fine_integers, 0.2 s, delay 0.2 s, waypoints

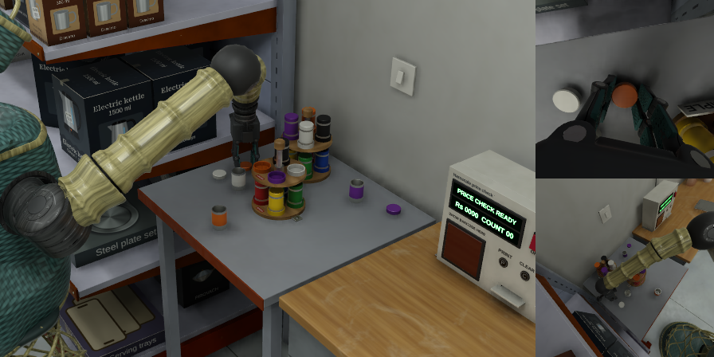R 827 -22 22, 1 0 -100, 83 -56 0, 38. Base. Camera -626 -1546 1223, 61 60 -51, 70 -71 1
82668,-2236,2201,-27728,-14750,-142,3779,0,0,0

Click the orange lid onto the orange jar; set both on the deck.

82668,-2236,3201,-27658,-14705,-97,3,3,1,-6
